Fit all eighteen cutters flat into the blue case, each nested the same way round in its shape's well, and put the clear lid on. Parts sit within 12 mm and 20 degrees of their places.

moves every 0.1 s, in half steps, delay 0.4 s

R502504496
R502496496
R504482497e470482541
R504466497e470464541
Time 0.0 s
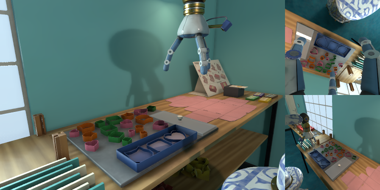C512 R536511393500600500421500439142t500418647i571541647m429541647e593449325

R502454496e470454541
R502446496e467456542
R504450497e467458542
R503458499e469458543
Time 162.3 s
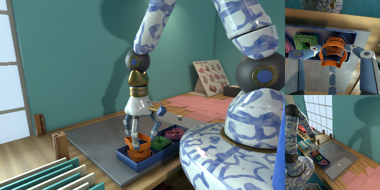C512 R495568386500600500405500467068t500459646i537521647m464521646e537436375

hold
R501500498
R505498496
hold
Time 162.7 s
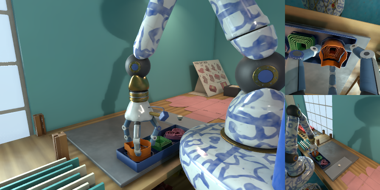C512 R495571385500600500407500463068t500459646i537521647m464521646e535437375

R503500499
R500508500
R500516500
R500516500
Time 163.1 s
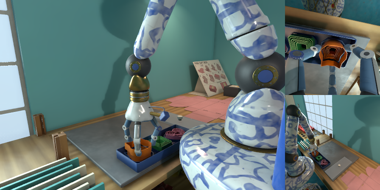C512 R496571384500600500407500463068t500459646i537521646m464520646e535437375

R499512502
R502512501
R500512500
R500510500
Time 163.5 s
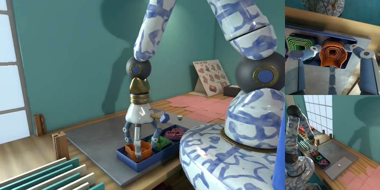C512 R496573384500600500407500463068t500459646i537521646m464520646e534438375

R500506500
hold
hold
R500500500
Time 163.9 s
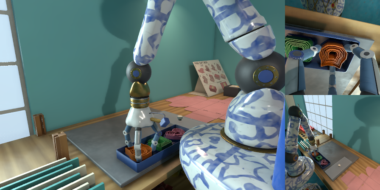C512 R496576384500600500407500463068t500459646i537521646m464520646e531439376

hold
Rt500505499i492497499m506497499
Rt500502500i497499500m502499500
Rt500499500i501500500m499500500
Rt500498500i501500500m499500500
Rt500498500i502501500m499501500
Rt500498500m499501500
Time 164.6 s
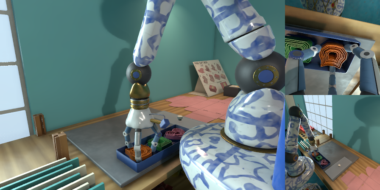C512 R496576384500600500407500463068t500459646i537521646m464521646e530440376

R500496500
R502478501m499501500
R502462501e532480485
R500462500e531482484
R500472500e523488490
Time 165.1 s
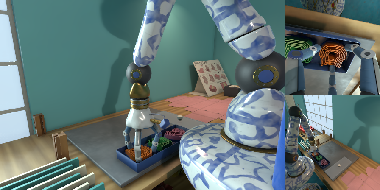C512 R496576384500600500407500463073t500456647i539522647m462521646e530440376

R500486500
hold
hold
hold
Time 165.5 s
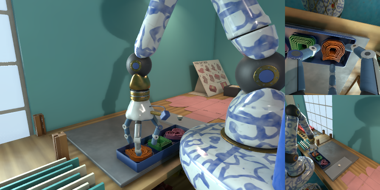C512 R496570384500600500407500463074t500455647i539522647m461522646e535436374

R516488526500516500500t500503500i497499500m502499500
R534478556500534500500t500508500i493496500m507496500
R554478584498550499500t500512500i489494500m510494500
R564484603498562499500t500512500i489494500m510494500
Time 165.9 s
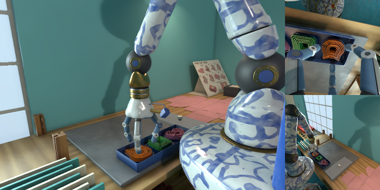C512 R496568384500600500407500463074t500455647i539522647m461522646e537436373

R570488613500568500500t500505500i496498500m504498500
R572490613503568499500t500502499i497498499m503499499
R572494613501568498500t500502500i498499500m502499500
R569498614501568498500t500504500i496497500m504498500
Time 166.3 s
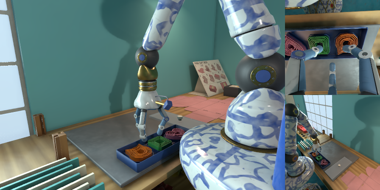C512 R502565395500600500401500484061t500462647i534519647m467519647e543434376

R569502614501570498500
R572506613501568498500t500501500m502499500
R571510615503568499500t500502500i498499500m502499500
R568514613503566499500t500501500m501499500
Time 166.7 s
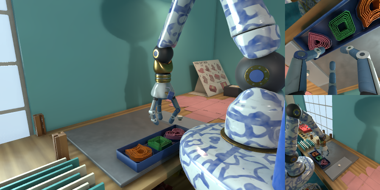C512 R519563422500600499408500540046t500469646i527516646m473516646e548434383

R560514598503558499500t500502500i498499500m502499500
R549512579503548499500t500499500i500501500m500500501
R531510550503530499500t500499500i500501500
R514508525503514499500
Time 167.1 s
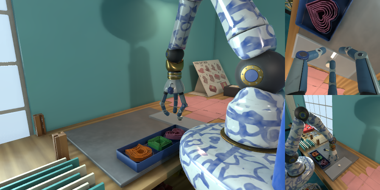C512 R534564447500600499439500579040t500473646i524514647m476514646e548438395

R505504507501506498500
Rm500500499
R500500500
hold
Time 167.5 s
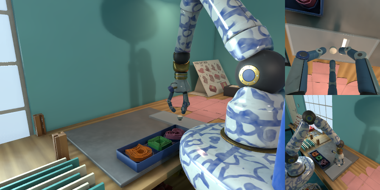C512 R543567461500600499465500594039t500472646i523514647m476514647e547444405

R500504500
R497522501
R497540501e486520522
R497540501e487520520
R498530499e494516515
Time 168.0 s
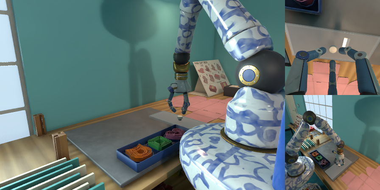C512 R543567462500600500467500594039t500472646i523514647m476514646e547445406

R500516500e498508508
R500504500e499502502
Re500498500
hold
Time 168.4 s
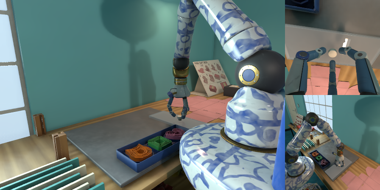C512 R543574462501600500467501594039t500472646i523514647m476514646e545448410

R500500500t500503500i498498500m502499500
Rt500508500i493495500m507496500
Rt500511500i491494500m510494500
Rt500503499i496497498m504498499
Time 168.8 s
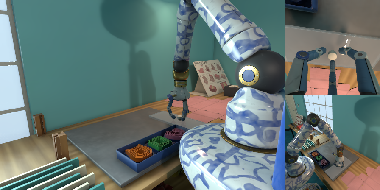C512 R543576462500600500467500594039t500472646i523514647m476514646e544449411

Rt500512495i484491492m515491493
Rt500519490i476486485m523486485
hold
Rt500518491m523487486
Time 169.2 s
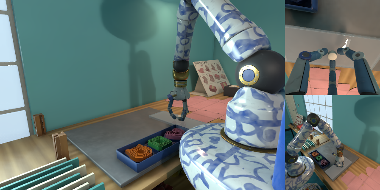C512 R543576462500600500467500594026t500479647i518510647m481511647e544449411

hold
Ri479488487m522488487
Rt500517492
R500494500
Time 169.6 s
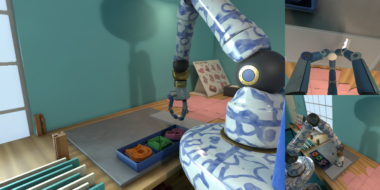C512 R543576462500600500467500594019t500482645i514508645m484509645e544449411

R500474500t500516492i480489487m521488487
R498452499
R489438490500508500500t500515492i481489488m520489488
R476440481500518500500t500517491i478488486m522487486
R447458459500540500500t500519490i476487484m525486484
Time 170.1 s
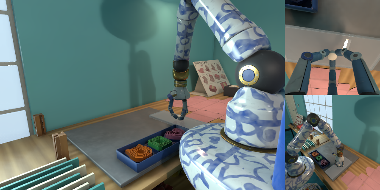C512 R543575462500600500467500594019t500483646i514508645m484509645e544449411

R421476439499560502500t500521488i473485481m527485481
R414486427499570502500
R423490422498570499500i474486482m527485482
R435494417498570499500
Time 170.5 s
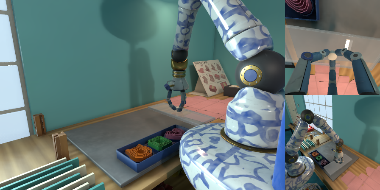C512 R539563459500600500476500597019t500483646i514508645m484509645e545443403

R445496414499570502500
R459500405499570502500
R471504399497570501500e495486435
R481510393498570499500e502488436
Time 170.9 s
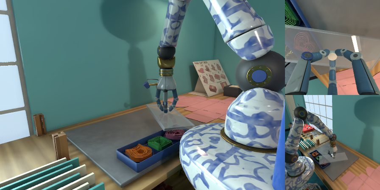C512 R524561445500600500520500598019t500483645i514508645m484509645e539439390

R490512392498568499500e511486443
R498512402497558501500e518488453
R500512421497548501500
R498516452498532499500
